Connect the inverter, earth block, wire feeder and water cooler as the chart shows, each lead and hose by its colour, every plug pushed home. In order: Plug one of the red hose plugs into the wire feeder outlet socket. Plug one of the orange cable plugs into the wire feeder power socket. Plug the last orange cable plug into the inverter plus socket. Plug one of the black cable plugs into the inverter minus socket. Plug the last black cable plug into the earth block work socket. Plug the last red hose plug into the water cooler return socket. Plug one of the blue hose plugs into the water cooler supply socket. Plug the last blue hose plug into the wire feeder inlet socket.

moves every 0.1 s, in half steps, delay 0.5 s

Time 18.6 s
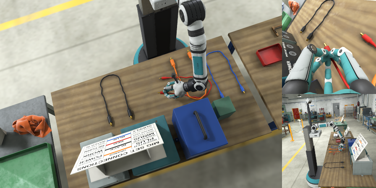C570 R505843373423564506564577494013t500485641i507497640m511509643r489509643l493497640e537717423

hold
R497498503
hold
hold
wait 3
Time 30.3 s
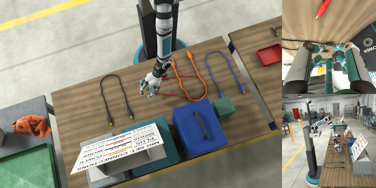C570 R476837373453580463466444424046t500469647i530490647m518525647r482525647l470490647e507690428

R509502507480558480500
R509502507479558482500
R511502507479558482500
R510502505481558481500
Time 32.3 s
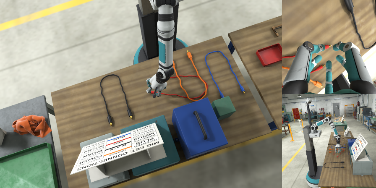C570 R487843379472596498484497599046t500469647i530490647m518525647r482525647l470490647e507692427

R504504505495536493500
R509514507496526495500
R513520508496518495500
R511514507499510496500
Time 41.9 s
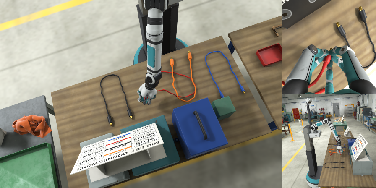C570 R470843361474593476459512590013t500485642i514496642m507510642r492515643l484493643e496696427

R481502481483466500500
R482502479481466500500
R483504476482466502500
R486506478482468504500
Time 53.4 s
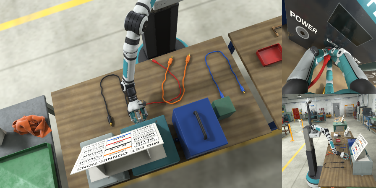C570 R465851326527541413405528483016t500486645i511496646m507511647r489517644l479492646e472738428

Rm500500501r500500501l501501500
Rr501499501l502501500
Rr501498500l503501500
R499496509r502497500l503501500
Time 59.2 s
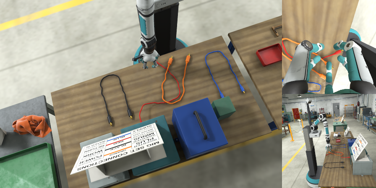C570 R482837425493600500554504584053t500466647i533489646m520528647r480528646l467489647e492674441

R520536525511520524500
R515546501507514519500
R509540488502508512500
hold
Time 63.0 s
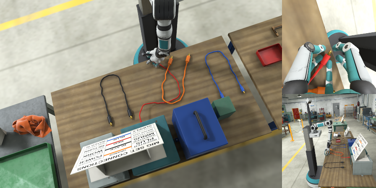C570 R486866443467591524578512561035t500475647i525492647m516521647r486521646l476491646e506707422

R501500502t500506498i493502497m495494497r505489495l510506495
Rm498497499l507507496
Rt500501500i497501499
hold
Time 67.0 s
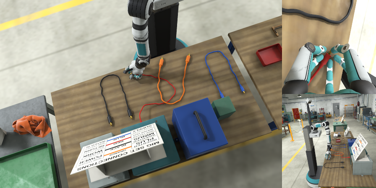C570 R450866419460591505541513591042t500470646i527491646m517522646r484524646l474489646e480707427

R501494502
R505476502r497501501l497500501
R509458501r499500500l499500500
R511448500
R511446502r501500499l501500499
R511444502r501500500l501500500
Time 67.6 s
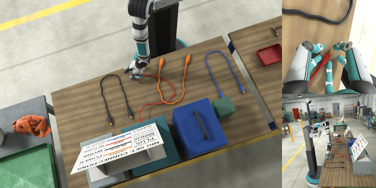C570 R450865419460591505541513591049t500468646i531490646m520527646r482526646l470490646e480707427

R509448501
R506468500
hold
hold
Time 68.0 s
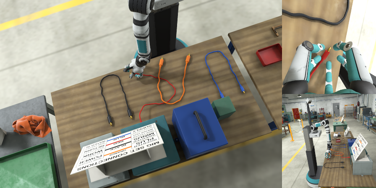C570 R452856419460591505540513591050t500468646i531490646m520527646r480526647l468490647e483697430

hold
R499498503
hold
R504496505501492497500t500497500i503499500m501502500r499502500l498499500
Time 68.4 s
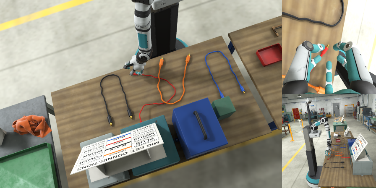C570 R454848418460591505540513591050t500468646i531490646m520527646r481527647l469490647e485690432

R511496507506478494500
R515494507508468493500t500498500i502499500
R517494507508464493500
R519492506507464491500
R520492508507464491500
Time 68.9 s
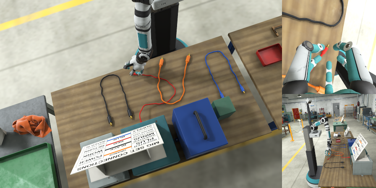C570 R454848418460591505540512591050t500468646i531490646m520527646r481527647l469490647e485690433

R518494508507464491500
R518494508508464493500
R517494507507464491500
R517494507507464491500
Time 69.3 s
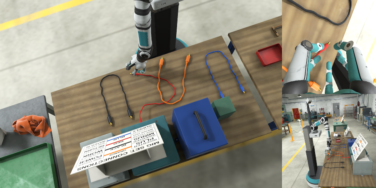C570 R457847419464593502518505598054t500465646i533489647m520528646r480528647l467490647e485687434

R518494508505466492500
R518494508505466492500
R518494508505464492500
R518492508506464494500
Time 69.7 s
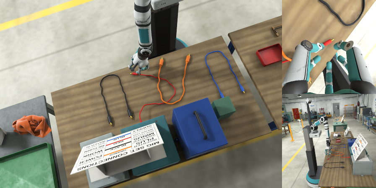C570 R461846421470595498490499600054t500465646i533489647m521528646r480528647l467490647e485685436

R517492507506464494500
R517494507505464492500
R518494508505464492500
R517494507504464494500
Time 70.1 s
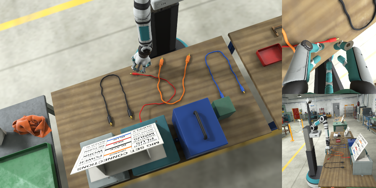C570 R465845422477597496464495593054t500465646i533489647m521528646r480528647l467490647e485683437

R517494507504464494500
R517494507504464492500
R517494507504464492500
R517494507504464494500
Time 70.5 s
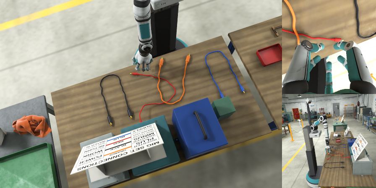C570 R470844423483598495440494580054t500465646i533489647m521528646r480528647l467490647e485681439

R517494507504464494500
R517494507504464494500
R518494508504462492500
R517494507504462494500
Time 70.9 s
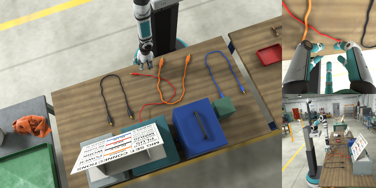C570 R474843424489599494420495560054t500465646i533489647m521528646r480528647l467490647e485679440

R517496507504464494500
R517496505504464494500
R517494505502464495500
R517494505502464495500
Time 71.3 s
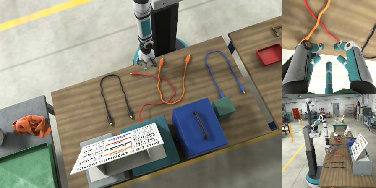C570 R478842425495600496407497535054t500465646i533489647m521528646r480528647l467490647e485678440

R517496507504464494500
R515496507502464495500
R517496507502462495500
R517496505502462495500
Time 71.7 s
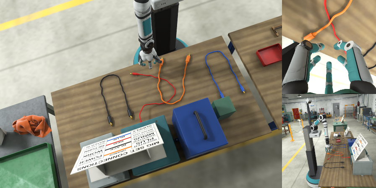C570 R481841426500600498400501508054t500465646i533489647m521528646r480528647l467490647e486677441

R517498505504464494500
R515498507504464494500
R515500507502464495500
R517500505502464495500
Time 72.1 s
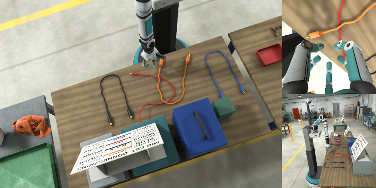C570 R485840427504600501402504480054t500465646i533489647m521528646r480528647l467490647e488677440

R517502505505464496500
R515504505505464496500
R515506505504462494500
R515506505504462494500
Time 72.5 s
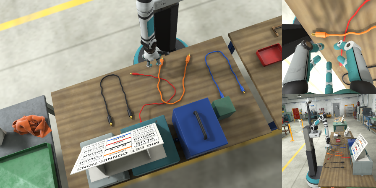C570 R489840429507600505412509454054t500465646i533489647m521528646r480528647l467490647e489677440

R512508504505464496500
R512508504505464496500
R512510504504464494500
R510510505504464494500
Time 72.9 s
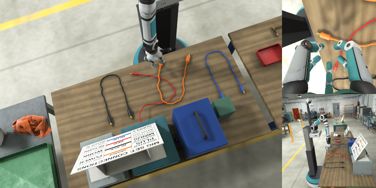C570 R492841429508599511428513432054t500465646i533489647m521528646r480528647l467490647e492679438

R513516506505468496500
R517522507503476497500
R517522507502486499500
R508510504500494500500
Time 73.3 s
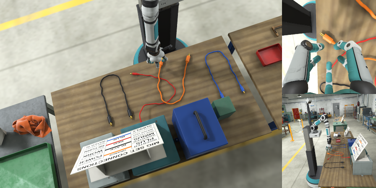C570 R495843430508598517451518415054t500465646i533489647m521528646r480528647l467490647e494681435

hold
hold
hold
hold
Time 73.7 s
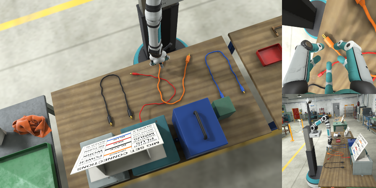C570 R499847431507597521470522407054t500465646i533489647m521528646r480528647l467490647e497686432

R503516509
R504536518500498500500
R506548521500496500500
R506550521500494500500
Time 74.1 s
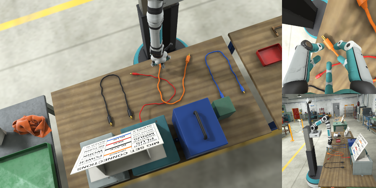C570 R499848431506597521472522407054t500465646i533489647m521528646r480528647l467490647e498686431

R504546518
R503540509
R501532504
R499524504
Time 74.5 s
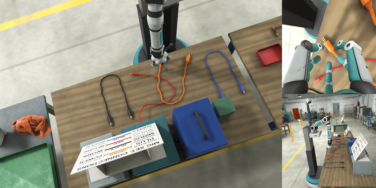C570 R500855434506597522473523406054t500465646i533489647m521528646r480528647l467490647e497692428

R499516503
R500510500
hold
hold
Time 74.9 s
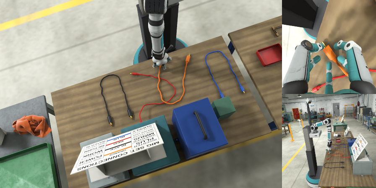C570 R501864436506597522474523406054t500465646i533489647m521528646r480528647l467490647e497701424

R503504501499492498500m500500501
R504504501499486498500t500502500
R504502501500484500500
R504502501500484500500m502501501r500503501
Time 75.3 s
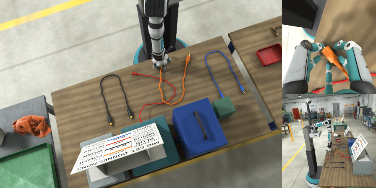C570 R501866436506597522474523406054t500464647i533489647m520528646r480527646l467490647e497703424

R503504501500488500500t500502500
Rt500503499m503502501r500503501
R501502502r500504501
hold
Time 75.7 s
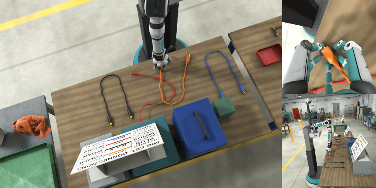C570 R501866436504597522482523404053t500464647i533489647m519527646r479527646l467490647e499703423

Rr501503501l501500500
Rt500504500i497501500m499498501r503498501l504501500
Rt500505500i496502500m498497500r503497500l505502500
R501504502i496502500m497496500r503497500l505502500
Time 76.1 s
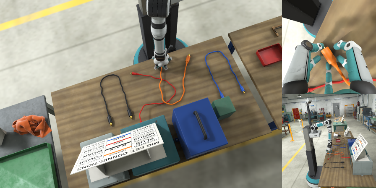C570 R502866436503597523487523404052t500465647i533489647m519527646r479527646l467490647e500703423

Rt500506500i495502500r503497500l504501500
Rt500504499i496501499m497496499r503496499l505501498
Rt500504499i496501499r503496499l505501498
Rt500503498i497501498
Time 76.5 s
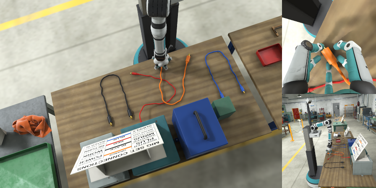C570 R502866436503597523487523404049t500466647i531490647m519526647r481526647l470490647e500703423

Rm499498499l502501499
hold
hold
R497498499506500500500
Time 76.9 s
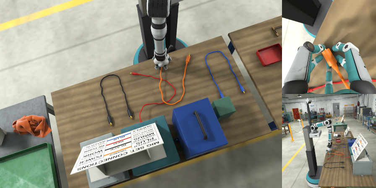C570 R502866436503597523487523404040t500470647i527492646m516522646r484522646l475492646e500704423

R499496496520500497500
R498496494528500494500r501499499
R498494494530500495500t500501500l501500500
R499494496532500495500
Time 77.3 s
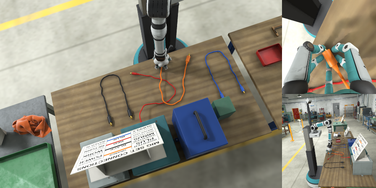C570 R502867436503597523487523404037t500471646i524492645m515521645r485520646l477493645e500704423

R498496494532500495500t500501500
R498496494532500495500m499499500
R498496494532500495500t500501500
R500496494532500495500m498499500
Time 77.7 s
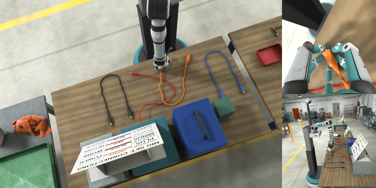C570 R502866435506591541488541410037t500472645i524492645m516520645r485520645l477493645e500707422

R500498494531500497500i499500500
R499498496523500498500t500502500
R498498501510500498500r502499500l501500500
Rt500499501i503499502m502503501r498503502l496499502
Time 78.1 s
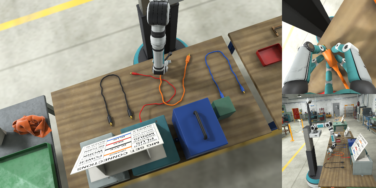C570 R501865434509578561490562422036t500472646i524492645m516520645r485520645l478493645e499717420

Ri503499502m502504501
Rr498503502
Rm501502501r499503501
hold
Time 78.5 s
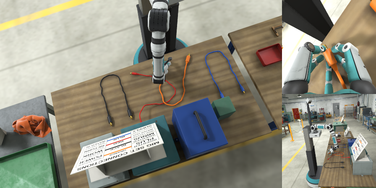C570 R501864433510567574491574434035t500474646i524492644m515520646r485520645l478493645e499725419

R500502500
hold
hold
Rm500502501
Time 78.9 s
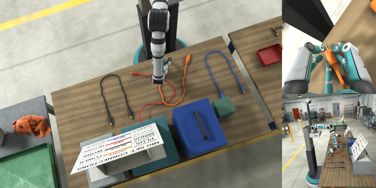C570 R501864434510567574491574434040t500473646i526492646m517523646r483522647l474492647e499725419

Rt500504500i497501500m498498500r501501500l504501500
Rt500505500i496501500m497497500l505501500
Ri496501500m499500500l505502500
Rt500505500i496501500m500501500r501501500l505502500
Rt500505500i496501500l505502500
Rt500505500i496502500l505502500
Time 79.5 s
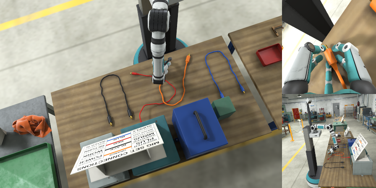C570 R501864433510567573491574434039t500473646i526492646m517522647r483521647l474492647e499725419

Rt500505500i495502500l505502500
Rt500505500i495502500l506502499
Rt500505500i495501500l501500499
Rt500500499i495501500
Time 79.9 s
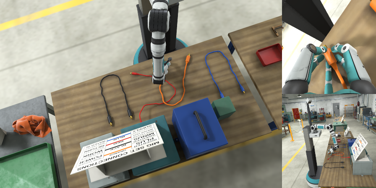C570 R501864433510567573491574433034t500479647i522493647m516521647r483521646l480494647e499725419

R499496503t500499500i495501500
R499492503i497501500
R501480502t500507497i492503495m494493496r506494497l509503496
R501468502t500513494i485505490m489486492r511486492l516505491
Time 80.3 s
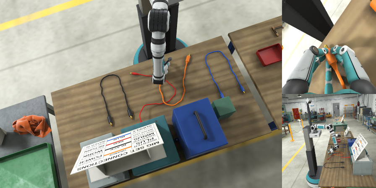C570 R501864433510567573491574433030t500484647i517495647m516521647r483521646l484495647e499725419

R501456502t500516491i480507486m486482489r514482489l521507487
R499446503t500511493i482506487r514482488
R498440501t500510494m487486490
R498438501
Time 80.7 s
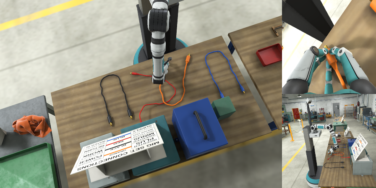C570 R501863434510567573491574434032t500484647i514495647m516522647r483523647l483495647e499723419

R501444502
R501456502
R501472502
R499486503
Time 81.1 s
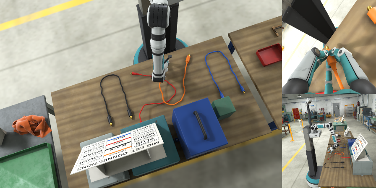C570 R501853434510567573491574433023t500491644i511497645m515517645r484520646l487495645e500713421

Rm486488491r515484489l517508489
hold
hold
R496498489501510497500
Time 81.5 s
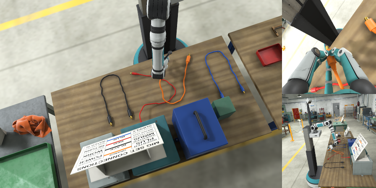C570 R501843434510567573491574433023t500491644i511497645m515517645r484520646l487495645e500705423

R490498472501526497500t500509495i483505488m485488490l517508488
R483500459499538496500
R480500456500544494500
R479498452500546494500
